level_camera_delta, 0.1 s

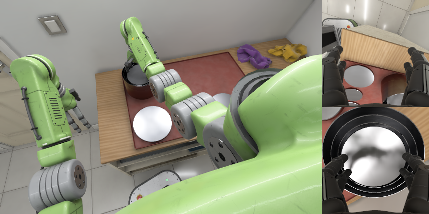R -121 636 595, 1 100 -1, -92 1 40, 110, tips 19 -63 147, 18 63 147, -18 63 147, -18 -63 147. L -345 560 289, 0 100 0, -50 0 87, 126, tips 18 74 147, 18 -74 147, -18 -74 147, -18 74 147. Base. Head -30 60. Camera 778, 0 87 50, 100 0 0

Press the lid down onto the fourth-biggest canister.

R500505500500500501500t500500500i500499500m500499500r500501500 L500500500 B500500500
